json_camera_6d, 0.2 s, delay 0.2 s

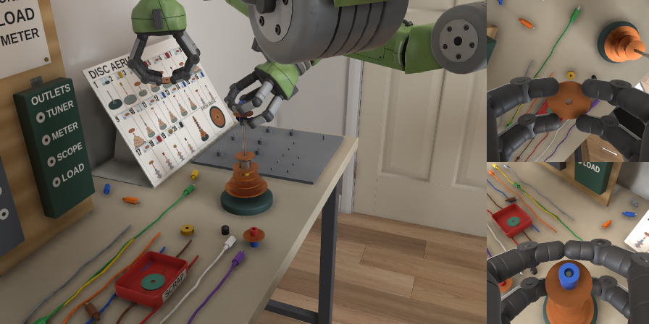R -18 -88 912, -74 67 -4, -40 -39 83, 0, tips 18 -9 130, 18 4 130, -18 14 131, -18 -13 131. L -140 -145 857, 4 90 44, 99 -9 8, 18, tips 18 18 131, 18 -15 131, -18 -14 131, -18 15 130. Base. Camera 520, -4 -90 -44
{"right": {"position": [-0.018, -0.088, 0.912], "rotation": [-0.544, -0.628, -0.557, -0.401, -0.389, 0.829], "gripper": 0.000, "thumb": [0.018, -0.009, 0.130], "index": [0.018, 0.004, 0.130], "middle": [-0.018, 0.014, 0.131], "ring": [-0.018, -0.013, 0.131]}, "left": {"position": [-0.140, -0.145, 0.857], "rotation": [-0.115, -0.433, 0.894, 0.992, -0.089, 0.084], "gripper": 0.018, "thumb": [0.018, 0.018, 0.131], "index": [0.018, -0.015, 0.131], "middle": [-0.018, -0.014, 0.131], "ring": [-0.018, 0.015, 0.130]}, "base": [0.000, 0.000, 0.000]}

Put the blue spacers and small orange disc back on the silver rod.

{"right": {"position": [-0.017, -0.075, 0.919], "rotation": [-0.544, -0.627, -0.558, -0.401, -0.389, 0.829], "gripper": 0.000, "thumb": [0.018, -0.007, 0.129], "index": [0.018, 0.002, 0.129], "middle": [-0.018, 0.010, 0.129], "ring": [-0.018, -0.009, 0.129]}, "left": {"position": [-0.140, -0.145, 0.857], "rotation": [-0.115, -0.433, 0.894, 0.992, -0.089, 0.084], "gripper": 0.003, "thumb": [0.018, 0.015, 0.129], "index": [0.018, -0.009, 0.129], "middle": [-0.018, -0.009, 0.128], "ring": [-0.018, 0.010, 0.128]}, "base": [0.000, 0.000, 0.000]}
